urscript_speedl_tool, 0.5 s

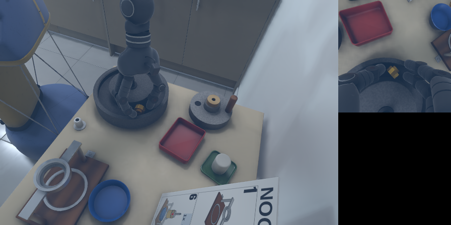R -44 499 393, 3 94 -33, -85 -15 -50, 40, tips 0 -32 176, 15 30 178, -15 30 178. Camera 577, 6 80 60, 100 -8 0

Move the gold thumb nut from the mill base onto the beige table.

speedl(in_tool([-0.002, -0.002, 0.010, 0.00, 0.00, 0.00]), a=5)
rq_move(193)
set_thumb([0.000, 0.005, 0.000])
set_index([0.000, -0.002, 0.000])
set_middle([0.000, -0.006, 0.000])
